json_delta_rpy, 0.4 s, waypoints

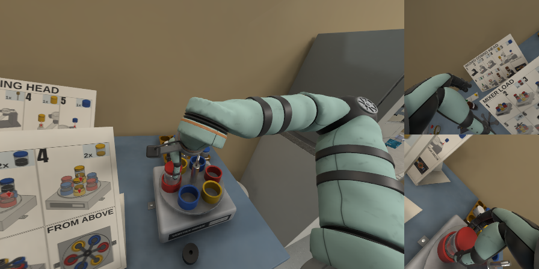R 476 -198 151, -1 4 -100, 96 -26 -2, 44, tips 13 7 105, 18 64 105, 4 64 105. L 458 266 455, 0 0 -100, -100 0 0, 81, tips 13 10 103, 18 -89 104, 3 -90 105. Base. Head -38 15. Camera 239 -57 417, 64 -59 -49, -58 -79 19

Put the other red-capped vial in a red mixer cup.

{"right": {"position": {"x": 33.9, "y": -13.3, "z": 71.4}, "rotation": {"roll": -0.8, "pitch": -0.3, "yaw": 0.5}, "grip": 0.80, "thumb": {"thumb_x": 0.0, "thumb_y": -6.8, "thumb_z": 0.1}, "index": {"index_x": 0.0, "index_y": 13.0, "index_z": 0.0}, "middle": {"middle_x": 0.0, "middle_y": 13.0, "middle_z": 0.0}}, "left": {"position": {"x": -0.9, "y": 0.3, "z": 0.3}}}
